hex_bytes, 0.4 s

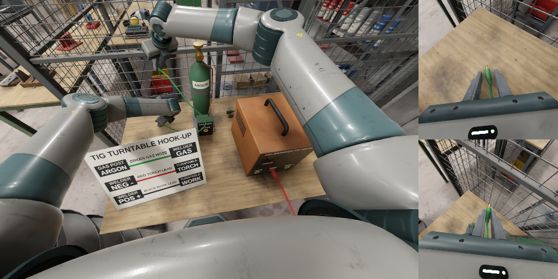R -244 351 665, -40 79 46, 76 1 65, 15. L -308 689 603, -49 81 31, 53 0 85, 35. Base. Head -9 55. Camera 707, 0 82 57, 100 0 0

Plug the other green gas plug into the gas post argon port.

800800800800800800FF0803800805800800800F23800800800800800
